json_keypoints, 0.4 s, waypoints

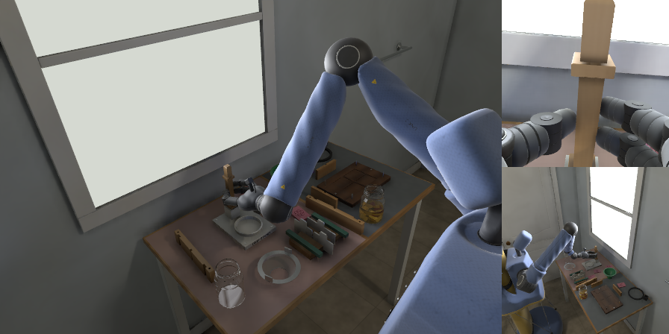R 814 107 144, 97 9 -23, 9 -100 2, 17, tips 0 -19 176, 15 21 178, -15 21 178. Base. Camera -103 580 880, 72 -44 -53, -56 -83 -7
{"arm": {"points": [697.5, 96.7, 172.1, 812.0, 125.6, 144.0, 815.5, 88.5, 144.7], "thumb": [0.0, -19.0, 176.4], "index": [15.2, 20.9, 178.0], "middle": [-15.2, 20.6, 177.9]}, "base": [0.0, 0.0, 0.000]}

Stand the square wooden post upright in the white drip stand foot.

{"arm": {"points": [638.6, 94.3, 193.5, 751.0, 137.3, 162.8, 757.4, 73.8, 163.7], "thumb": [0.0, -36.6, 176.3], "index": [15.2, 37.0, 177.9], "middle": [-15.2, 36.5, 177.8]}}
